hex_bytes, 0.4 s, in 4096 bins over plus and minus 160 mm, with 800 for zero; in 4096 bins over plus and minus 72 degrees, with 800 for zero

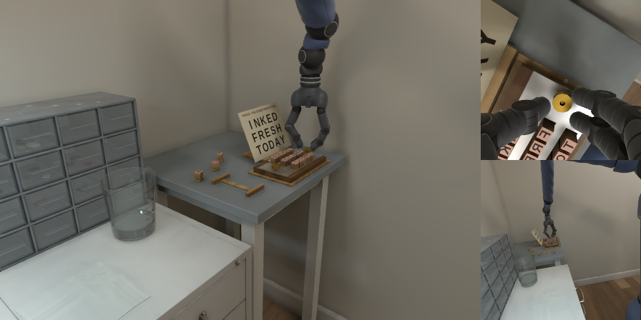R 207 350 1054, 1 100 1, 97 -1 -24, 22, tips 0 -23 177, 15 21 178, -15 21 178. Base. Camera 409, 0 36 93, 100 1 0

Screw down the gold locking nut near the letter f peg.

7E68047FB8047FE321DB7800800800800800800800800800800800800
